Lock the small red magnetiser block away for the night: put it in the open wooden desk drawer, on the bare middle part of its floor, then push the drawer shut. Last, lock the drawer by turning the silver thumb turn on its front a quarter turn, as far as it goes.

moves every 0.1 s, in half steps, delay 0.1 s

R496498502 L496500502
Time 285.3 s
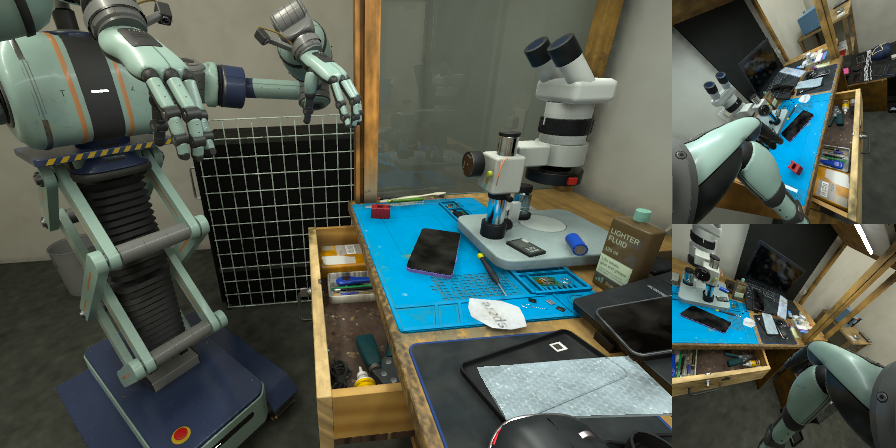C524 R448518359500600500577500436096t515488623i521606624m504606625r487607622e360482328 L494523432501600500423500564096t515512623i521394624m504394625r488393622e480513522

L504506498504498498500t500497501i500503501m500504500r500504500
L511518492508492493500t500496501i500505501m500505500r500505500
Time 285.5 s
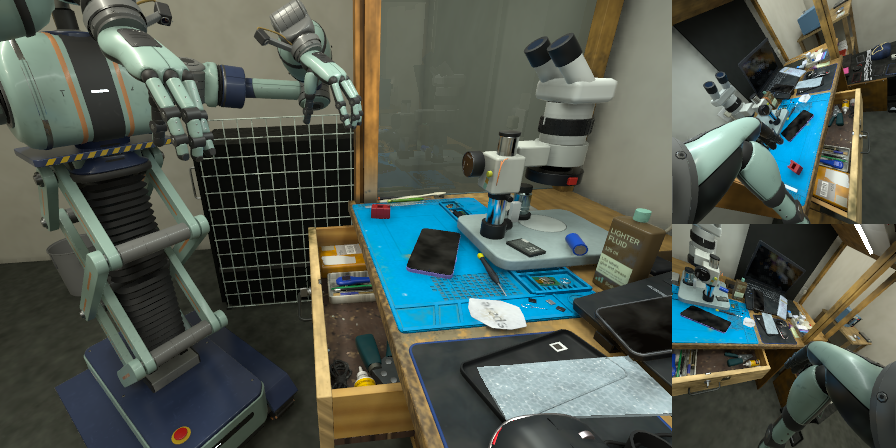C524 R448518359500600500577500436096t515488623i521606624m504606625r487607622e360482328 L494523432501600500423500564096t515512623i521394624m504394625r488393622e480513522

L520532482512486489500t500495501m500505500r500505500
L529546473517482486500t500495500i500505500m500505500r500505500
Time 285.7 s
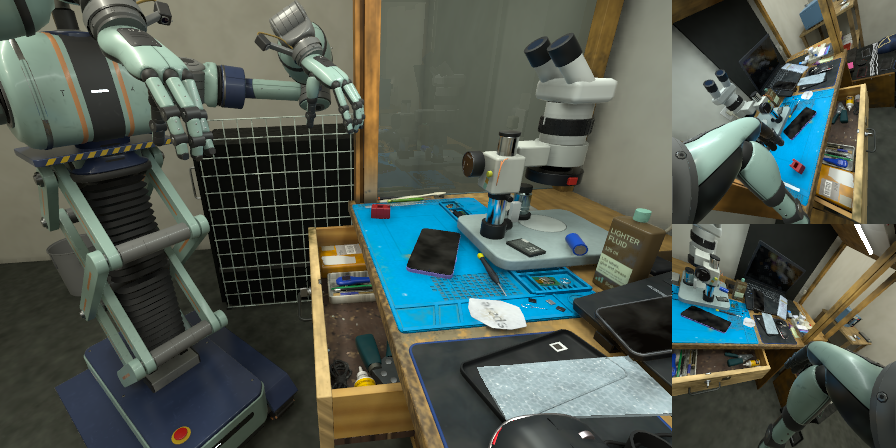C524 R448518359500600500577500436096t515488623i521606624m504606625r487607622e360482328 L497527430504600506419500559094t515508624i521399625m504399625r488398622e482514517

L531552469521482484500t500496501i500502500m500501500
L534554470523480483500t500490502i500505501m500503500
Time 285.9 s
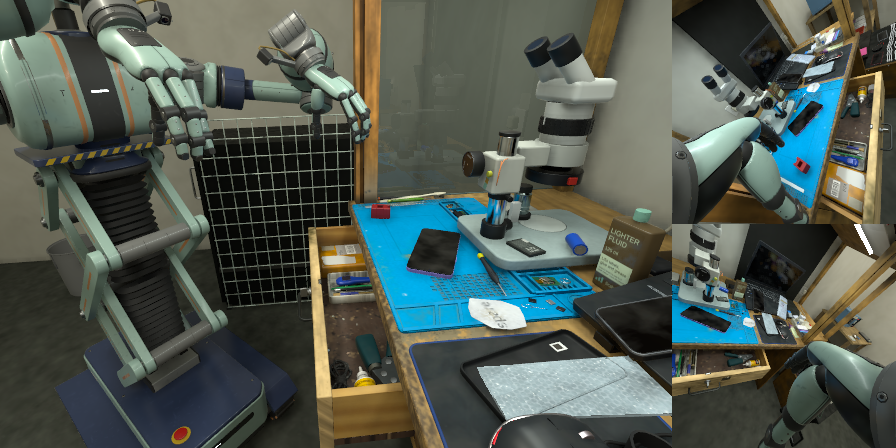C524 R448518359500600500577500436096t515488623i521606624m504606625r487607622e360482328 L501532427509599514416500553088t515505624i521402625m504401625r488401622e483516511

L534552470522480481500t500497500i500501500m500501500
L532552471522480481500t500501499
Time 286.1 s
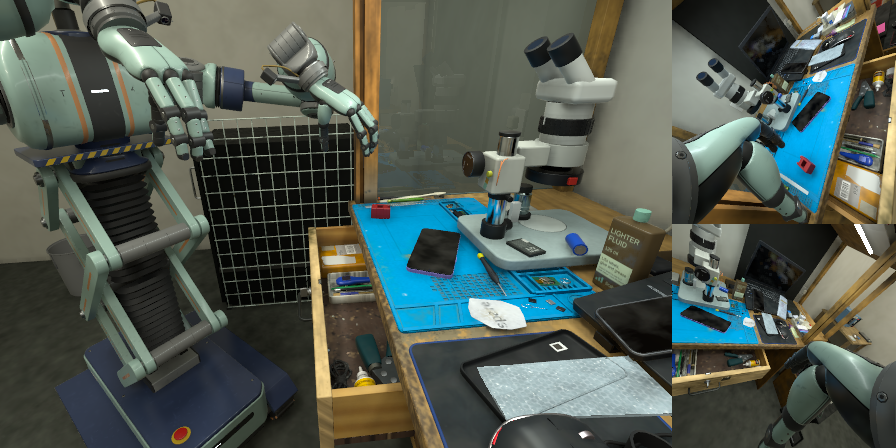C524 R448518359500600500577500436096t515488623i521606624m504606625r487607622e360482328 L504537425512597521412501548083t515501626i521404626m504401625r488402622e484517507

L532554471522480481500
L534554470520480482500i500499500
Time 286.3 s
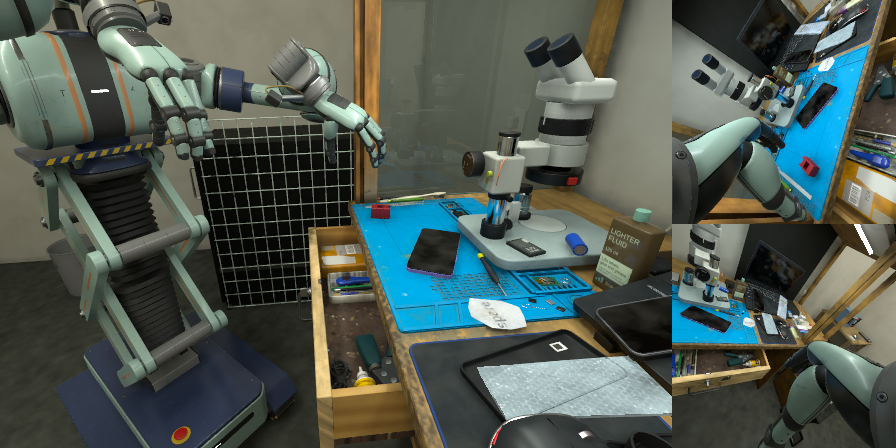C524 R448518359500600500577500436096t515488623i521606624m504606625r487607622e360482328 L509544421518593532408504540085t515503624i521403625m504402625r488402622e484521496

L536554469520480482500
L537554471522480481500t500501500
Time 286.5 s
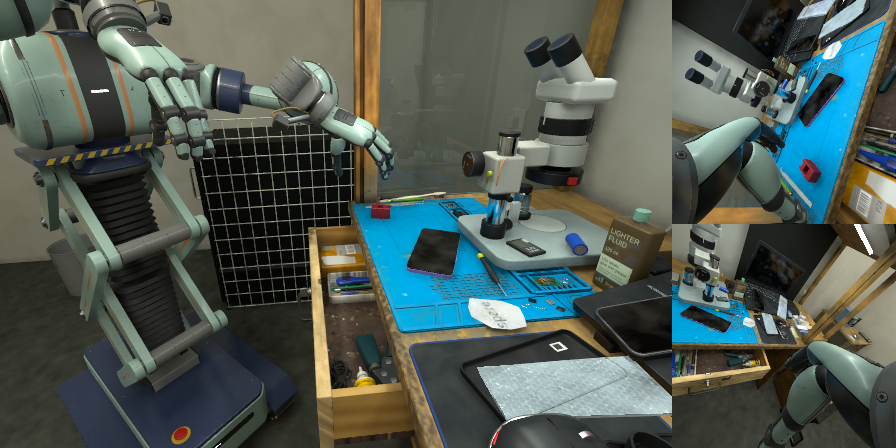C524 R448518359500600500577500436096t515488623i521606624m504606625r487607622e360482328 L512548419520590538406506535086t515503624i521402625m504402625r488402622e484522493

L530546475519484485500
L520534482512488489500e492506443
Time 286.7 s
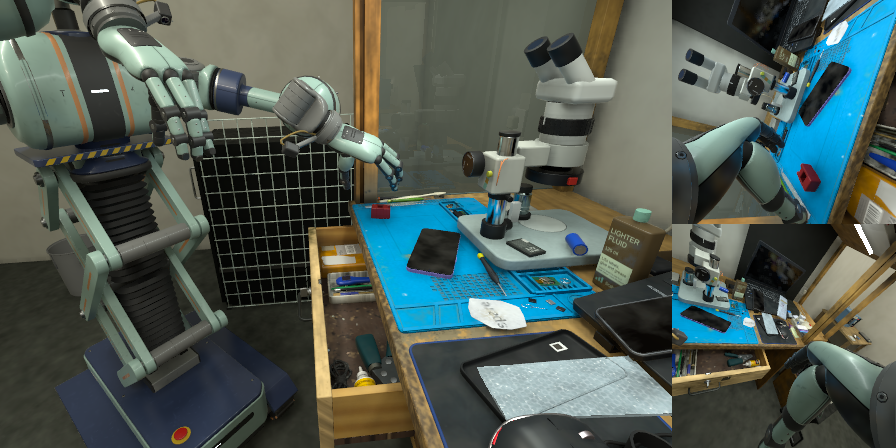C524 R448518359500600500577500436096t515488623i521606624m504606625r487607622e360482328 L516554416522585547405509528087t515504624i521402626m504402625r488402622e484523485

L511520492507494492500
L504506498503498496500
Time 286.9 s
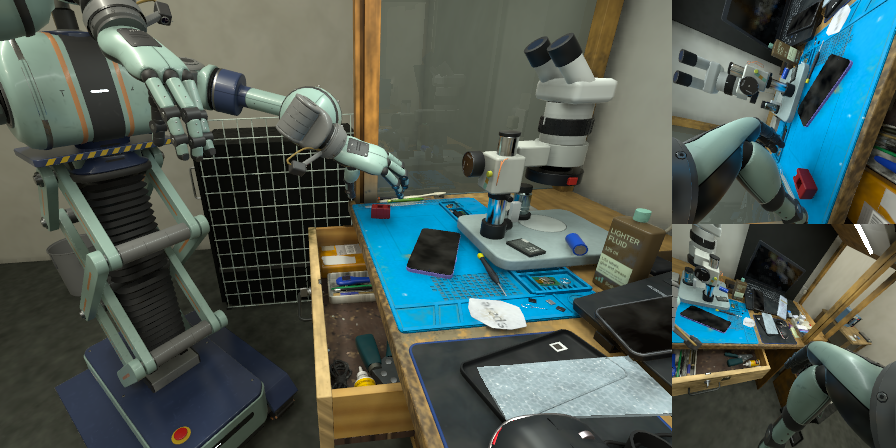C524 R448518358500600500577500436096t515488623i521606624m504606625r487607622e360482328 L519557414523583552404511525087t515504624i521402626m504402625r488402622e483524480

hold
hold
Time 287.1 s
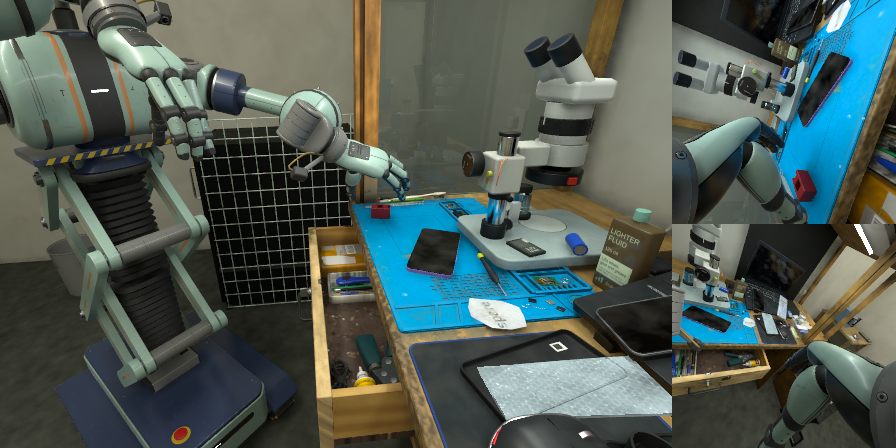C524 R448518359500600500577500436096t515488623i521606624m504606625r487607622e360481328 L519558414523582552404512525087t515504624i521402626m504402625r488402622e483524479

hold
hold
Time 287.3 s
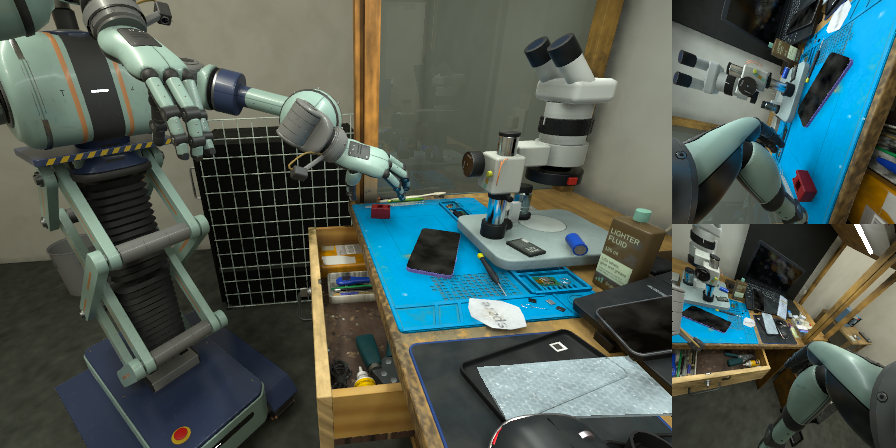C524 R448518359500600500577500436096t515488623i521606624m504606625r487607622e360481328 L519558414524582552404512525087t515504624i521402626m504402625r488402622e483524479

hold
L495498503
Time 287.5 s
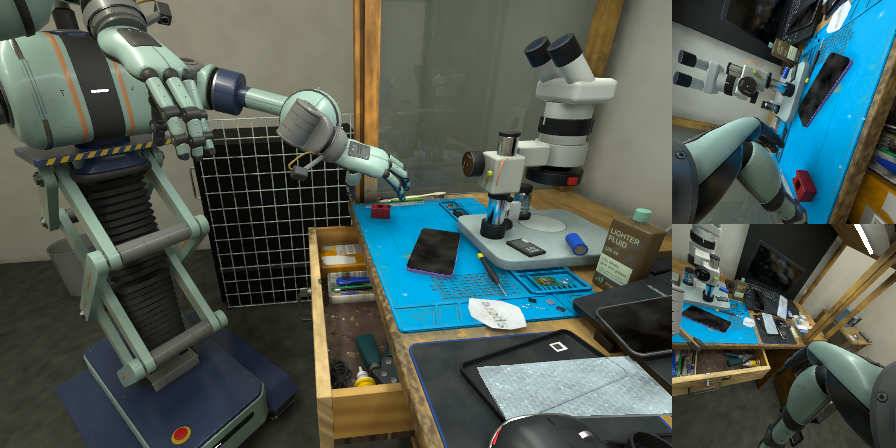C524 R448518359500600500577500436096t515488623i521606624m504606625r487607622e360482328 L519558414524582552404512525087t515504624i521402626m504402625r488402622e483524479

hold
hold
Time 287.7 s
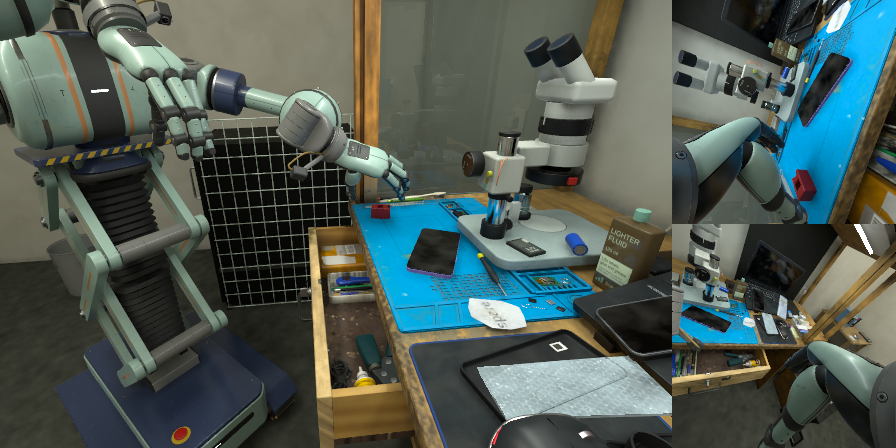C524 R448518359500600500577500436096t515488623i521606624m504606625r487607622e360482328 L519558414524582552404512525087t515504624i521402626m504402625r488402622e483524479

L499500503t500499500
L500512509t500496500i500503500m500504500r500504500
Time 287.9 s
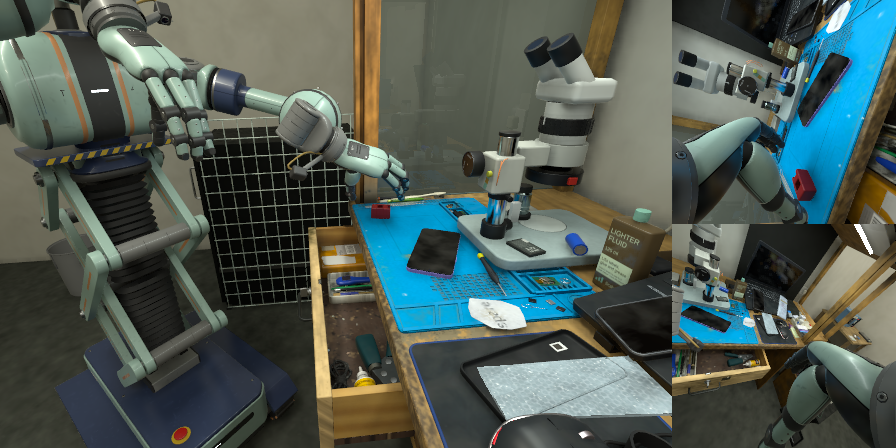C524 R448518359500600500577500436096t515488623i521606624m504606625r487607622e360482328 L519558414523582552404512525087t515504624i521402626m504402625r488402622e483524479

L504526516500498500500t500492500i500507500m500507500r500507500
L507540526t500490500i500509500m500510500r500510500
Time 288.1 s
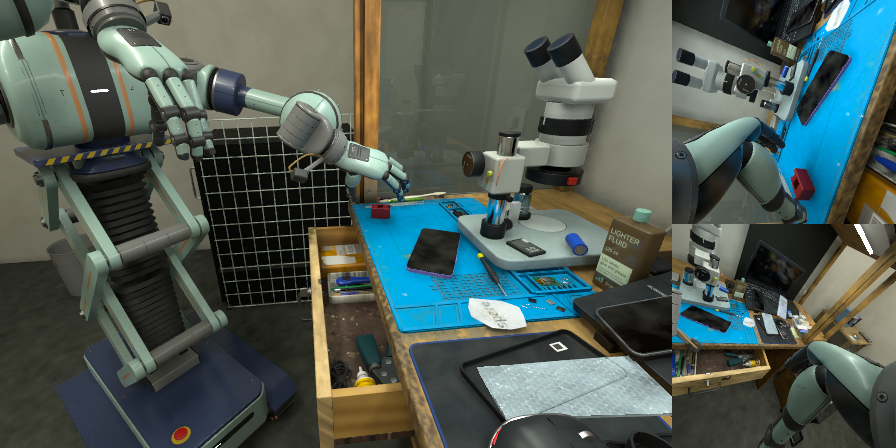C524 R448518359500600500577500436096t515488623i521606624m504606625r487607622e360481328 L519560415523582552404512525082t515502624i521405626m504404625r488404622e483525480

L509544529500498500500t500489500i500510500m500511500r500510500
L507538526t500489500i500510500m500511500r500511500
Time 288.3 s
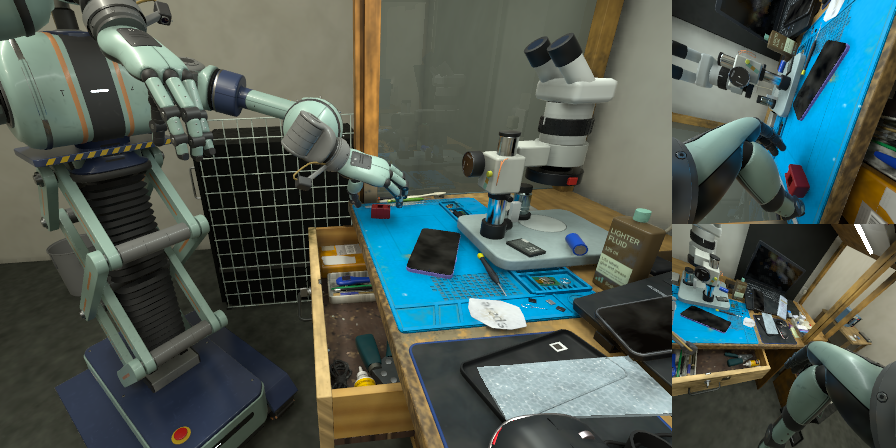C524 R448518359500600500577500436096t515488623i521606624m504606625r487607622e360482328 L520566418523582553404512524066t515493624i521412626m504412625r488412622e482528483

L505524518t500489500i500511500m500511500r500511500
L500512509t500489500i500511500m500511500r500511500
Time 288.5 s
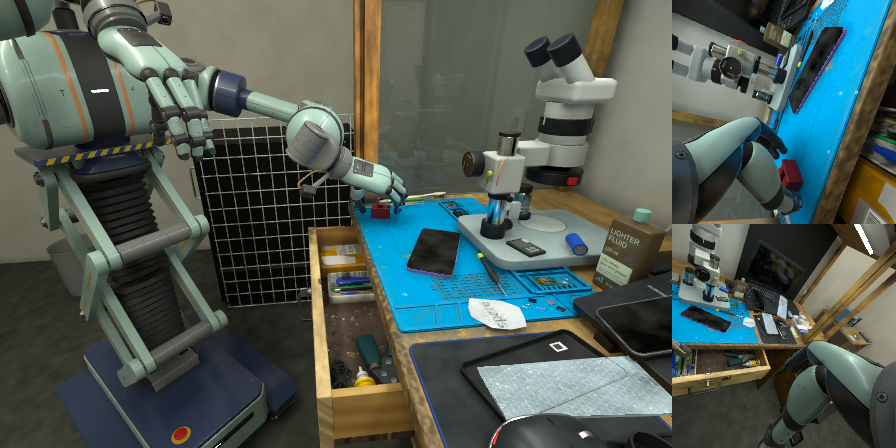C524 R448518359500600500577500436096t515488623i521606624m504606625r487607622e360482328 L521568420523582553403512523055t515488624i521417626m504418625r488418622e482529484

Lt500490500i500511500m500511500r500511500
Lt500492500i500505500m500505500r500505500
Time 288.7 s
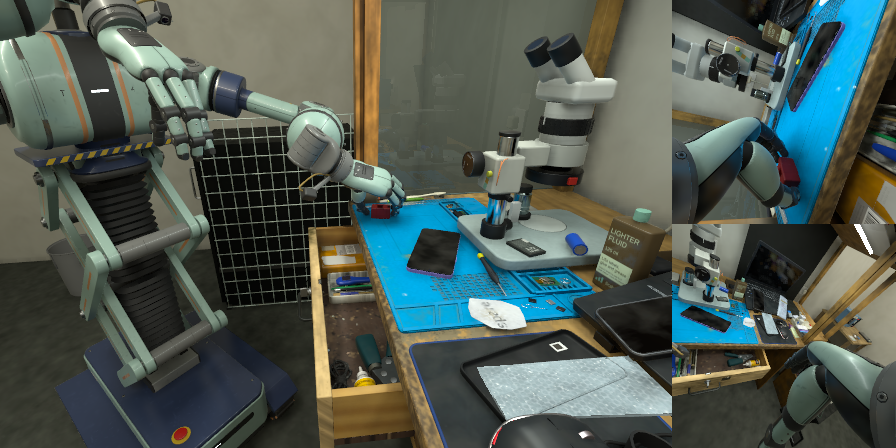C524 R448518359500600500577500436096t515488623i521606624m504606625r487607622e360482328 L521569421523582553403512523041t515481624i521425626m504425625r488425622e482529485

Lt500502500r500505500
Lt500496499i500505499r500504500
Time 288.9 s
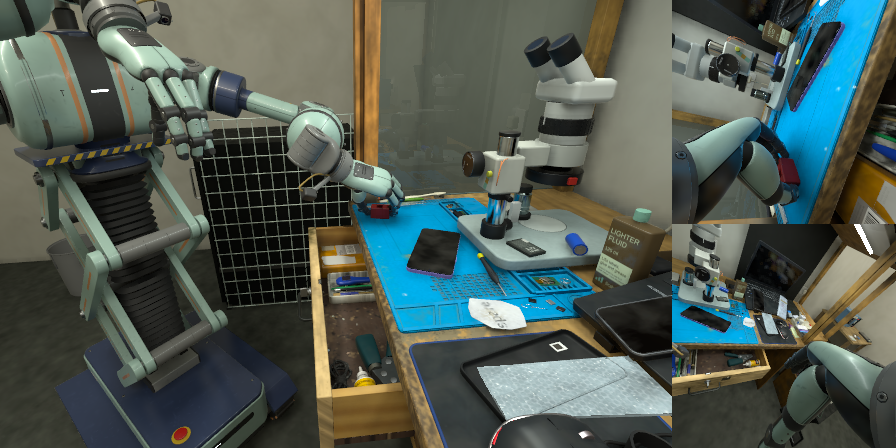C524 R448518359500600500577500436096t515488623i521606624m504606625r487607622e360482328 L521569421523582553403512523037t515480625i521426626m504428625r488429622e482529485

Lt501489497i500509498m500502499
Lt501483496i500510497m500504498
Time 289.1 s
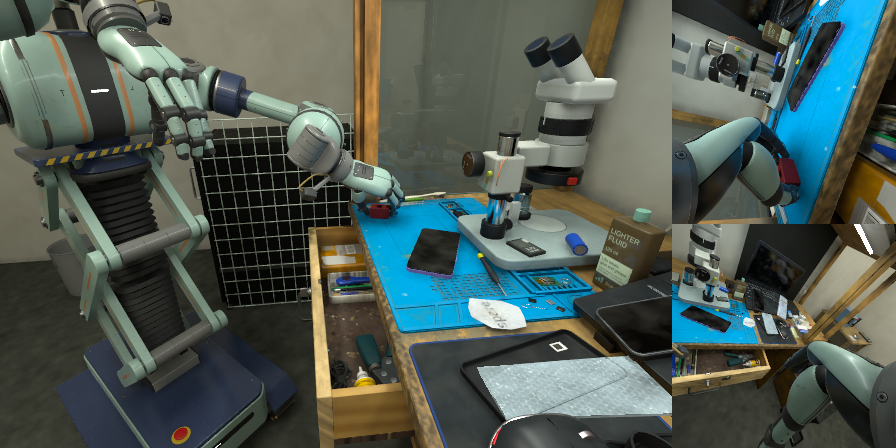C524 R448518359500600500577500436096t515488623i521606624m504606625r487607622e360482328 L521569421523582553403512523038t515481624i521427626m504428625r488432622e482529485

hold
L498494501t502484497i499512498m500505499r500502500
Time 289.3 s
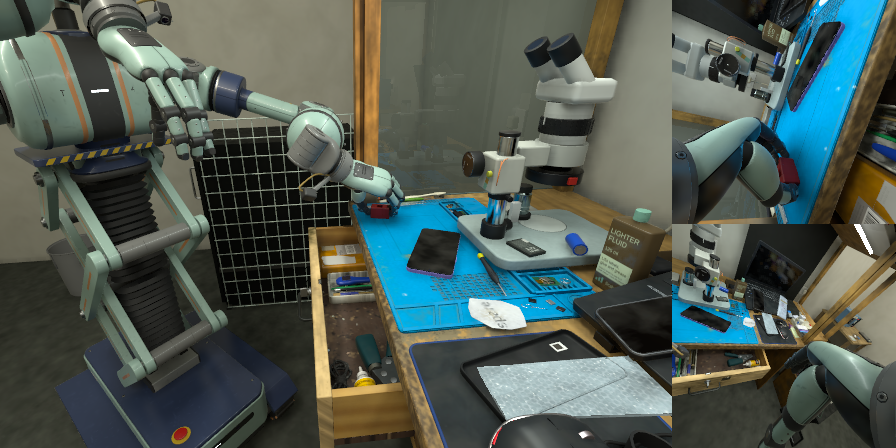C524 R448518359500600500577500436096t515488623i521606624m504606625r487607622e360482328 L521569421523582553403512523035t515479624i521427625m504430624r488433622e482529485

L496478497500506500500i499513498m500504500
L491458491500512500500
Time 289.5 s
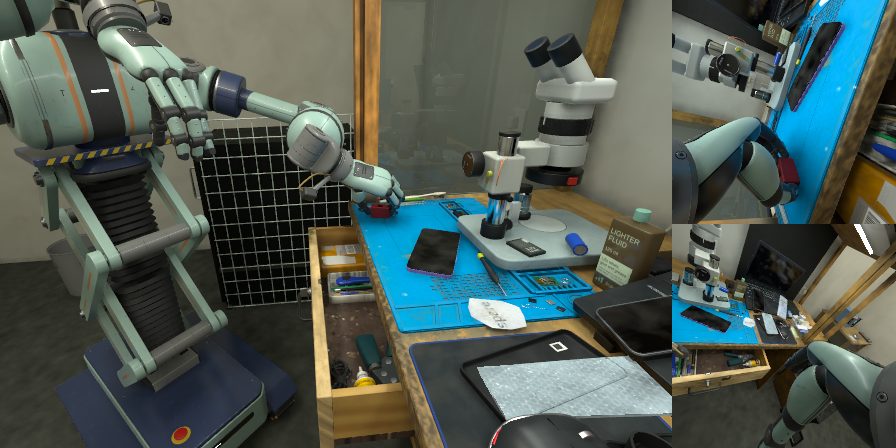C524 R448518359500600500577500436096t515488623i521606624m504606625r487607622e360482328 L521569420523582553404512524035t515479624i521427625m504430624r488434622e482529485

L482450480500522500500
L472454470500530500500
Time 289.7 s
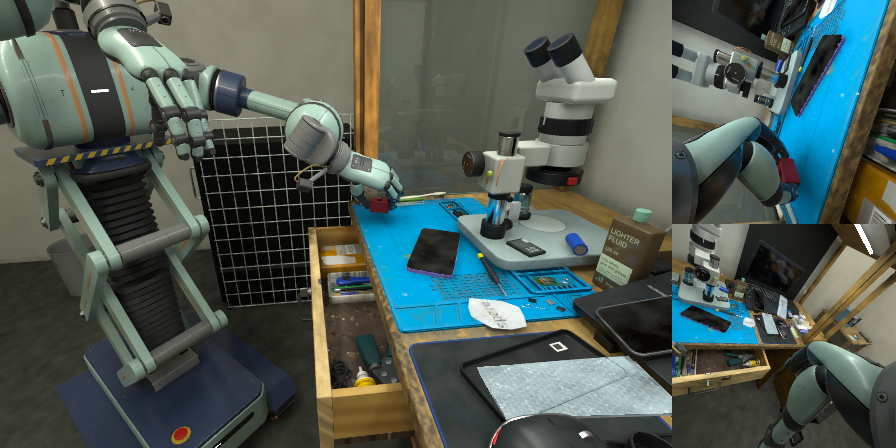C524 R448518359500600500577500436096t515488623i521606624m504606625r487607622e360481328 L520563418527582550406512532035t515479624i521427626m504430625r488434622e483527486

L466468464500536500500e503486489
L466484462498536501500e502490492
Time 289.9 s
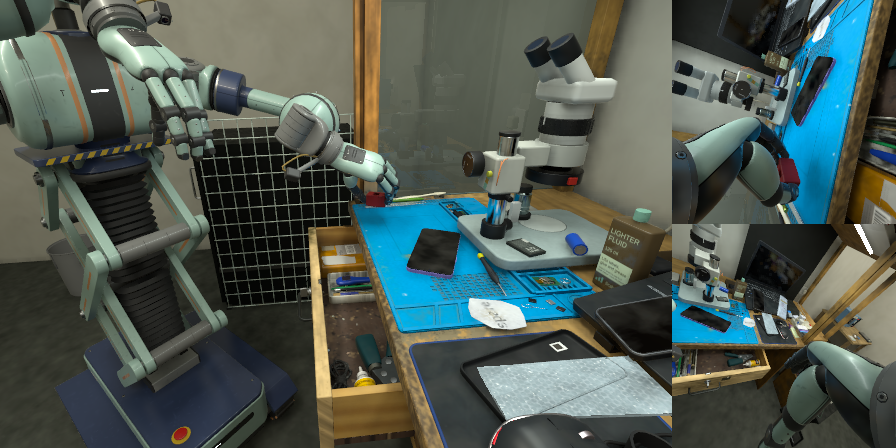C524 R448518359500600500577500436096t515488623i521606624m504606625r487607622e360482328 L517559414534582546411512544035t515479624i521427626m504430625r488434622e483525486

L466496462498536501500
L464496463500536500500
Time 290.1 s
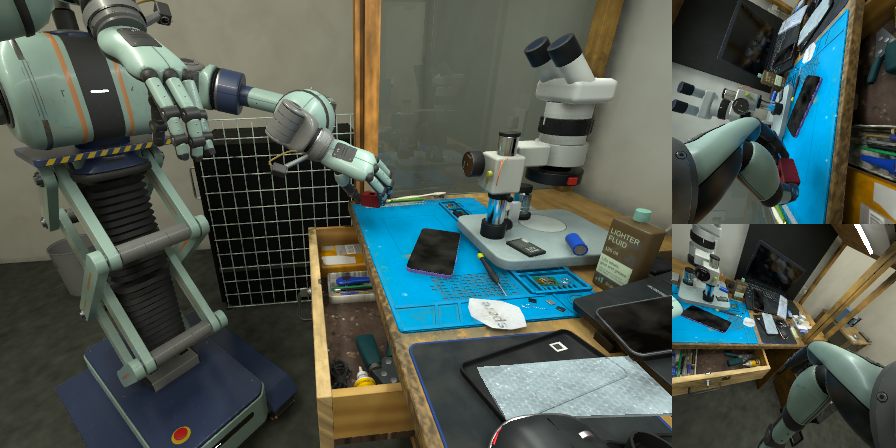C524 R448518359500600500577500436096t515488623i521606624m504606625r487607622e360482328 L514559409540582541418512556035t515479624i521427626m504430625r488434622e484524487

L464496463500536500500
L466498462500536500500
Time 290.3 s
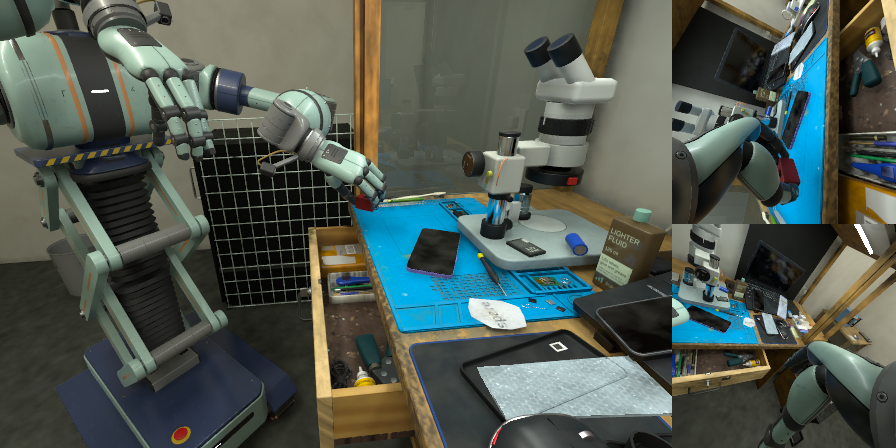C524 R448518359500600500577500436096t515488623i521606624m504606625r487607622e360482328 L510558405545582536426512567035t515479624i521427626m504430625r488434622e484524487

L464500463500536500500
L464500463498536501500
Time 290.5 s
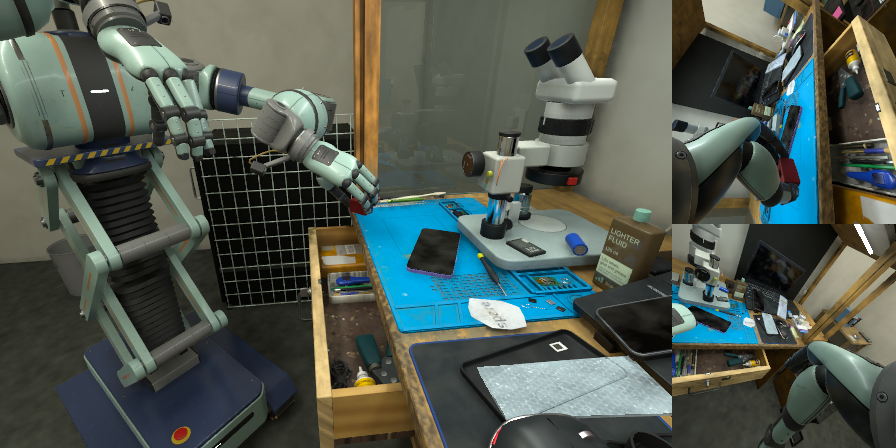C524 R448518359500600500577500436096t515488623i521606624m504606625r487607622e360482328 L508558401549582531433511574035t515479624i521427626m504430625r488434622e484524487

L466502462498536501500
L466506462500536500500
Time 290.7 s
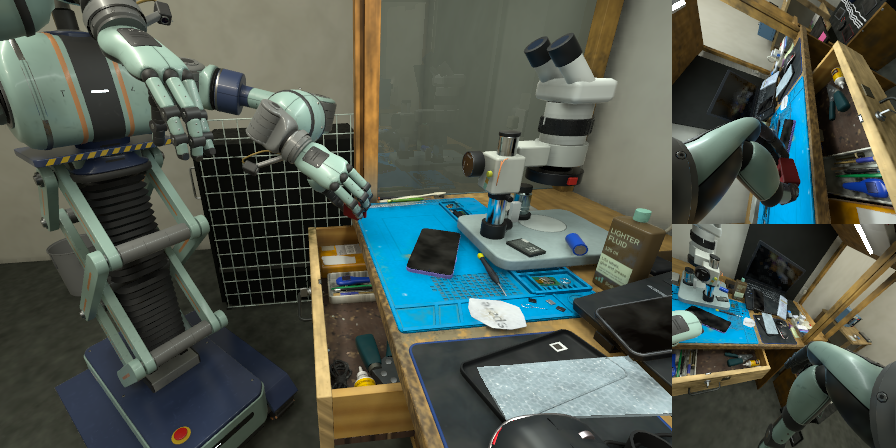C524 R448518359500600500577500436096t515488623i521606624m504606625r487607622e360482328 L504559397552582524444512582035t515479624i521427626m504430625r488434622e483524487

L463508461500536500500e500500491
L463510461498536501500
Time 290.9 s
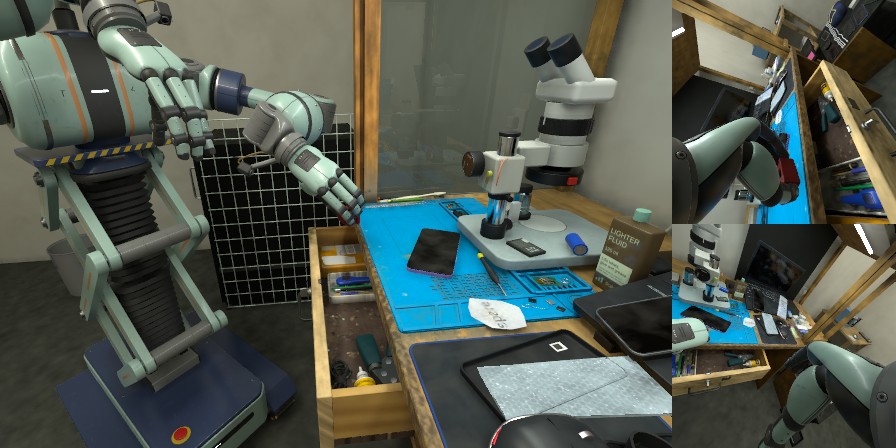C524 R448518359500600500577500436096t515488623i521606624m504606625r487607622e360482328 L500560391555582515459511590035t515479624i521427626m504430625r488434622e483525487

L464512458498536501500
L461520458501536502500
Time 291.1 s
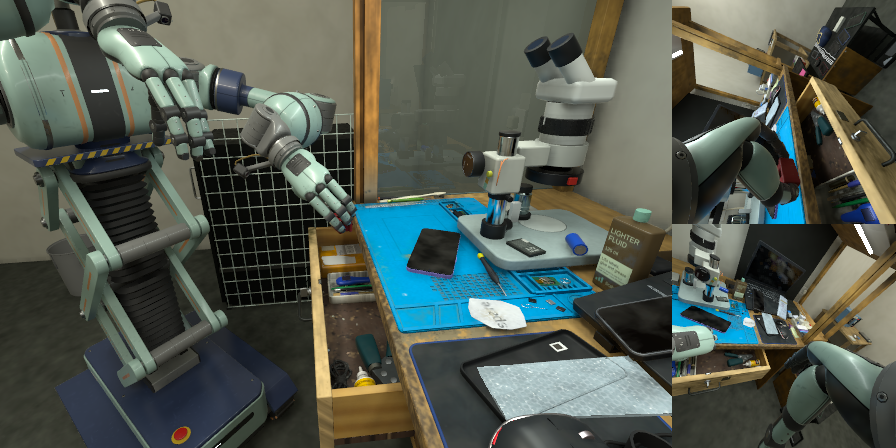C524 R448518359500600500577500436096t515488623i521606624m504606625r487607622e360482328 L497561387557582509468512594035t515479624i521427626m504430625r488434622e483524487

L463522457500536500500
L464522458498534501500
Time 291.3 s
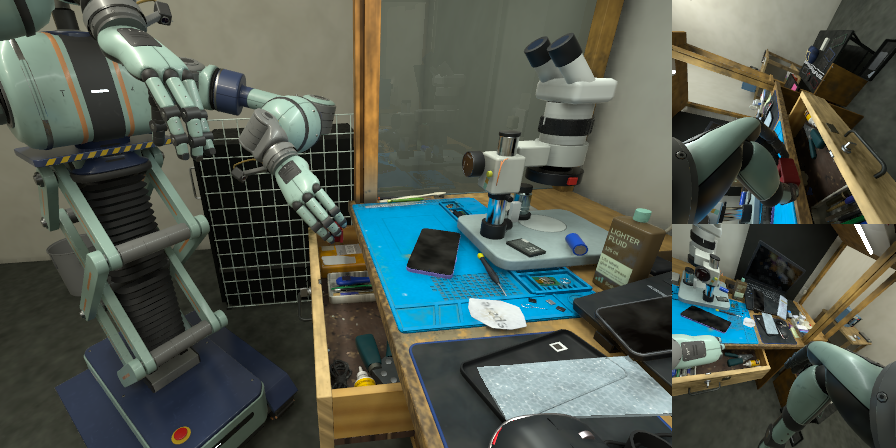C524 R448518359500600500577500436096t515488623i521606624m504606625r487607622e360482328 L492564381557582500484511598035t515479624i521427626m504430625r488434622e483526485

L471518468498526501500
L479514477500520500500
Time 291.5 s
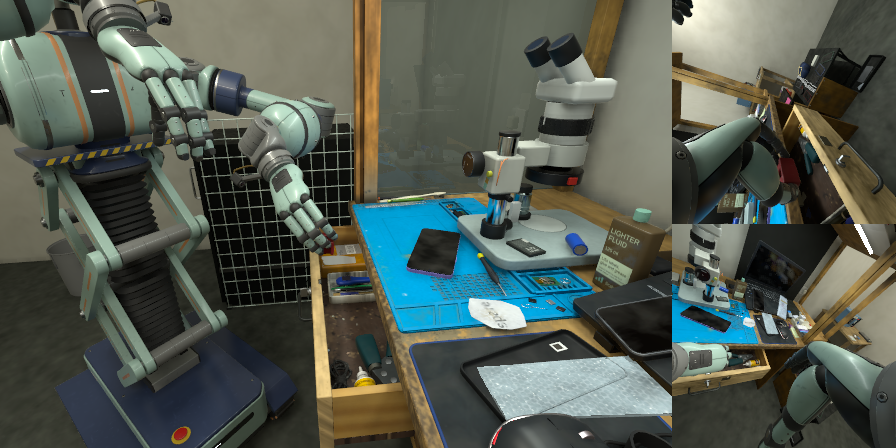C524 R448518359500600500577500436096t515488623i521606624m504606625r487607622e360482328 L489566377557582495493511599035t515479624i521427626m504430625r488434622e483527485

L487506489
hold
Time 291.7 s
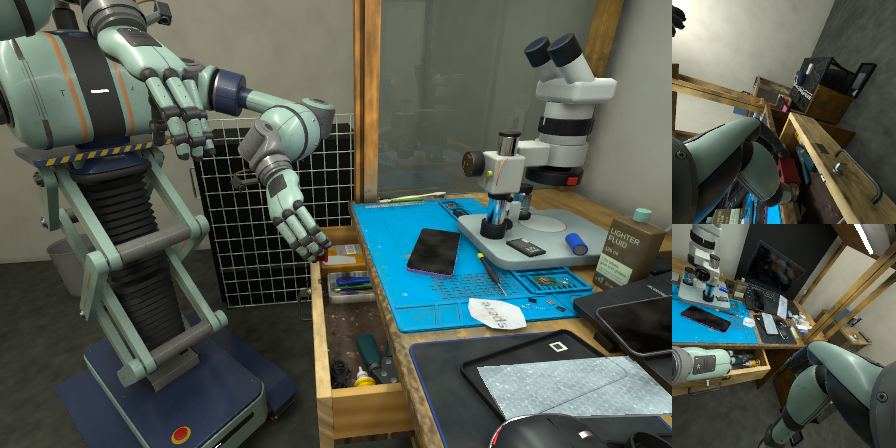C524 R448518359500600500577500436096t515488623i521606624m504606625r487607622e360482328 L488567375557582491499511599035t515479624i521427626m504430625r488434622e482527483

L496498502498500501500
hold
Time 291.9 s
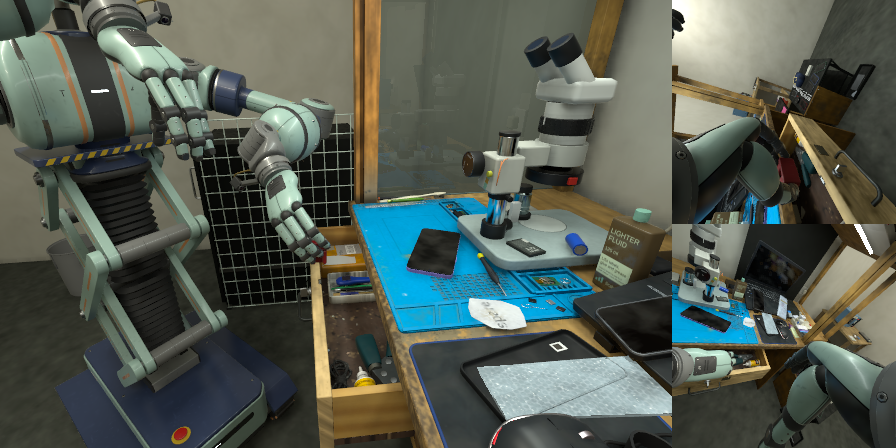C524 R448518359500600500577500436096t515488623i521606624m504606625r487607622e360482328 L488567375556582491499511599035t515479624i521427626m504430625r488434622e482527483

hold
L509514500
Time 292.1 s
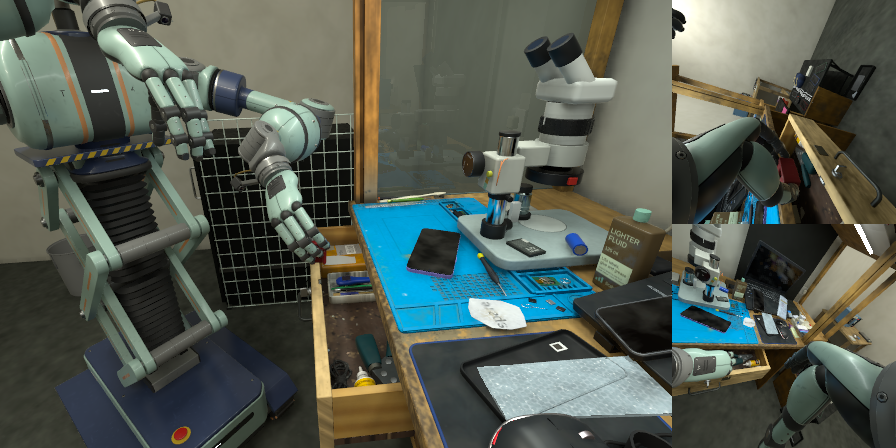C524 R448518359500600500577500436096t515488623i521606624m504606625r487607622e360482328 L487567375556582491499512599035t515479624i521427626m504430625r488434622e482528484

L521534497e496508489
L533554493
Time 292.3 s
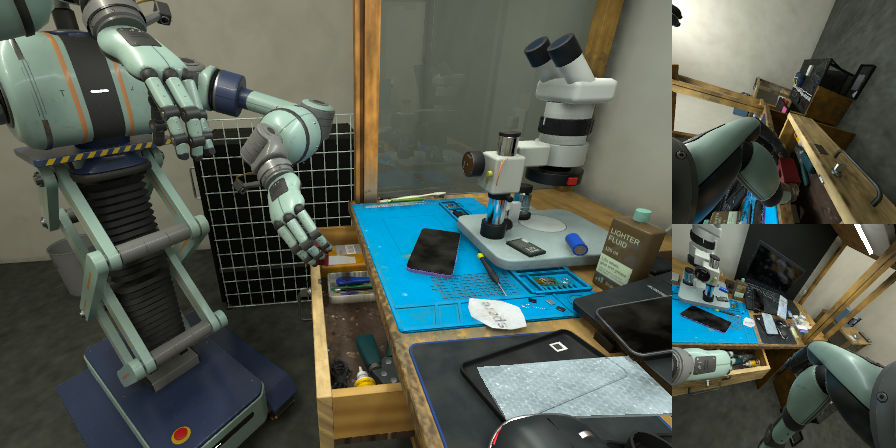C524 R448518359500600500577500436096t515488623i521606624m504606625r487607622e360482328 L490571374556582491499512599035t515479624i521427626m504430625r488434622e482528484

L541564491
R498500501 L543572495
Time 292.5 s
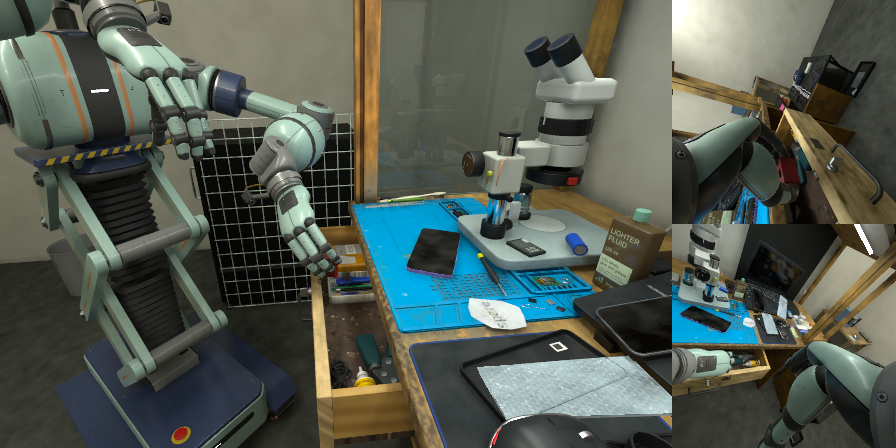C524 R448518359500600500577500436096t515488623i521606624m504606625r487607622e360481328 L493576373556582491499512599035t515479624i521427626m504430625r488434622e482529484

L545566494
L545566494
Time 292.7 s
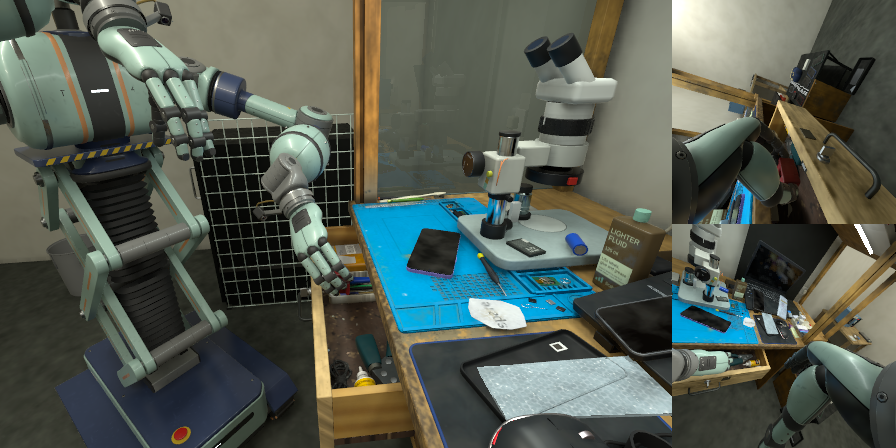C524 R448518358500600500577500436096t515488623i521606624m504606625r487607622e360482328 L498584373556582491499511599035t515479624i521427626m504430625r488434622e481533483

L543564495
L537554496
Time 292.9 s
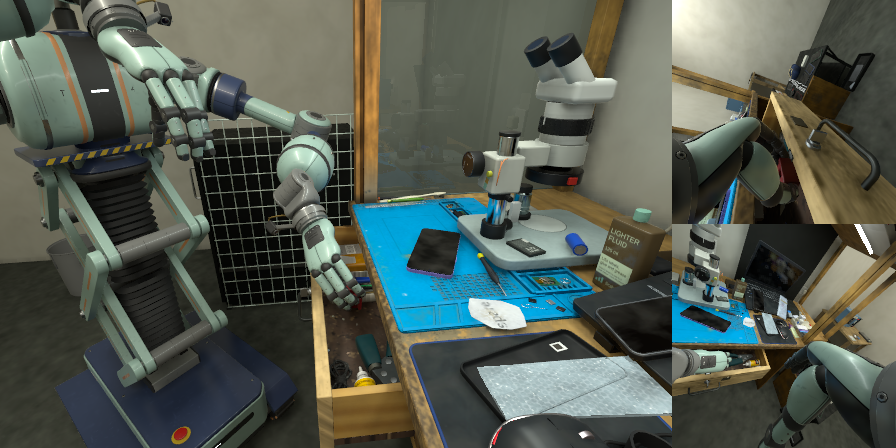C524 R448518358500600500577500436096t515488623i521606624m504606625r487607622e360482328 L505593372556582491499511599035t515479624i521427626m504430625r488434622e479537482

L529542498
L517526498
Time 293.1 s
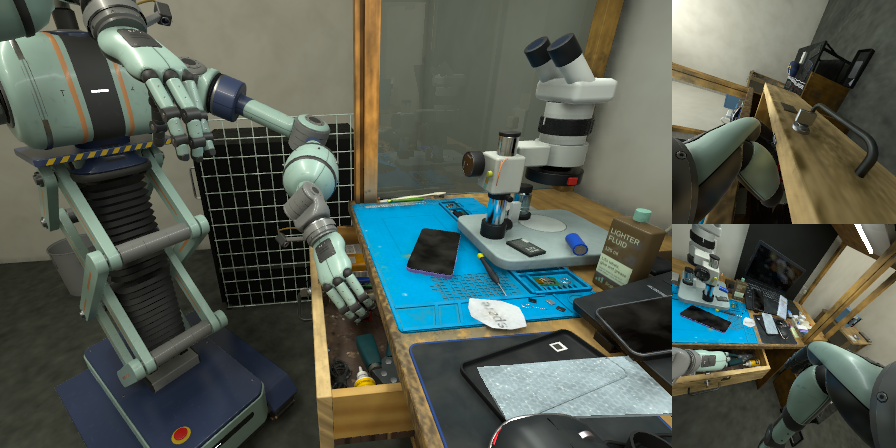C524 R448518358500600500577500436096t515488623i521606624m504606625r487607622e360482328 L507597371556582491499511599035t515479624i521427626m504430625r488434622e478538481

L507514501
L501504502
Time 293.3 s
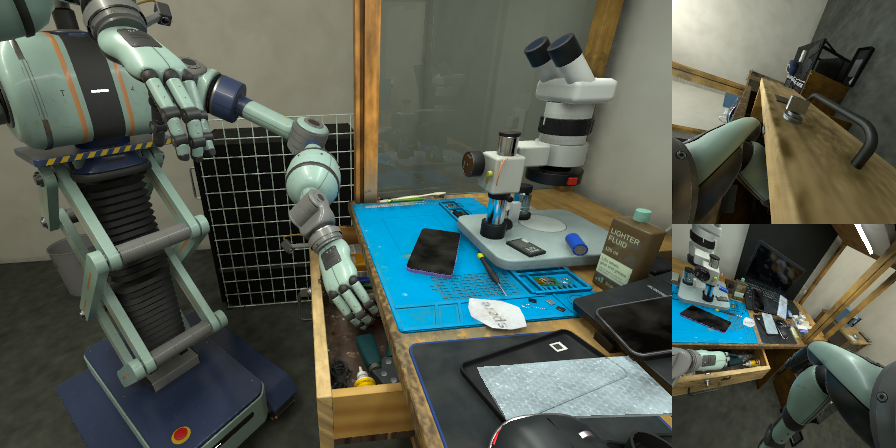C524 R448518358500600500577500436096t515488623i521606624m504606625r487607622e360482328 L509600371556582491499512599035t515479624i521427626m504430625r488434622e477539480

L499502503
hold
